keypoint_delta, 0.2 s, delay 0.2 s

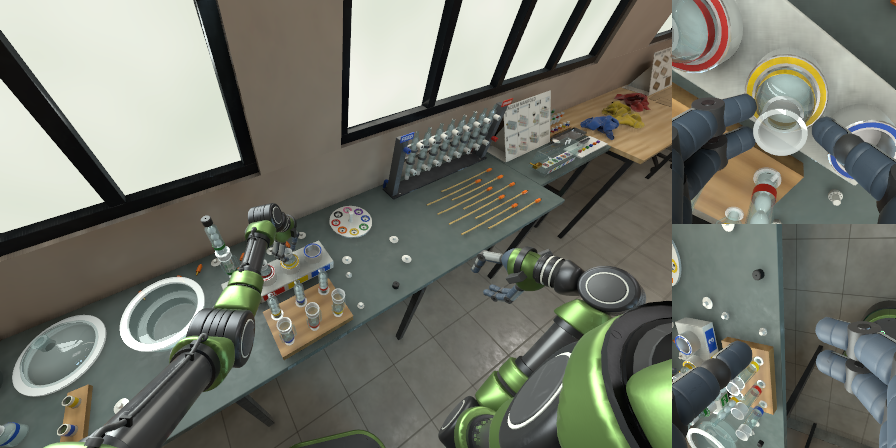R 359 582 350, -24 91 34, 52 41 -75, 41, tips 0 -29 145, 12 28 147, -12 28 147. L -169 789 586, -2 100 -6, 48 6 87, 35, tips 0 27 145, 12 -26 147, -12 -25 147. Base. Camera 1691, 0 74 67, 100 0 0

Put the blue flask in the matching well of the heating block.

R500500500497498503502502497t500499500i500500500m500500500 L500492499502500505497500496t500503500i500497500m500497500 B500500500
